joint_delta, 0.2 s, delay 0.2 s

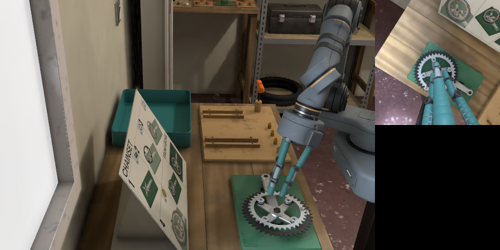R joints 35 -99 9 114 -26 43 -13, 405 248 126, 29 25 -92, 93 -28 22, 26. Torso joints 681. Base. Camera 652 1112 799, -2 -87 -49, -100 1 2

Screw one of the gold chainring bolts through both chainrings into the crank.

R601456388659388426431500 B500500500
